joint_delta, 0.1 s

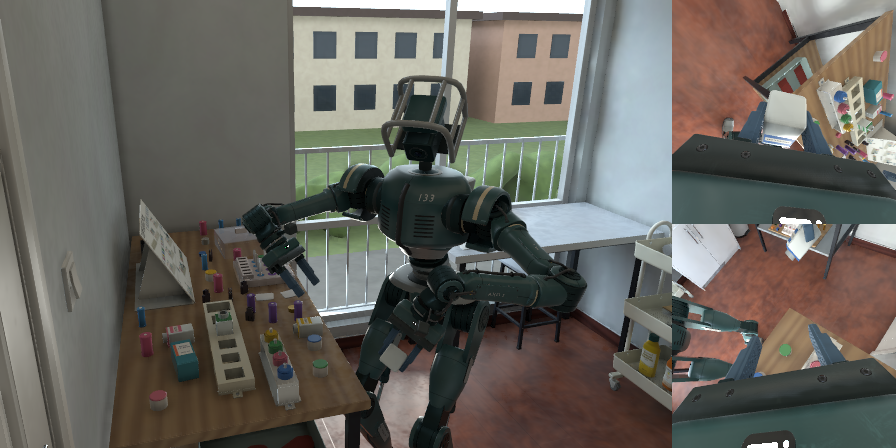R joints 73 34 -59 87 -71 83 -51, 487 -56 265, -14 67 -73, 98 21 0, 66. L joints 67 56 -61 98 89 -75 48, 521 230 190, 24 -40 -88, 13 -89 44, 45. Torso joints 373. Base. Camera 1426 791 853, -74 -59 -32, -63 78 1

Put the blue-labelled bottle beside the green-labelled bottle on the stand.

R502499500498500501501500 L477473516527521537754485 B500500500
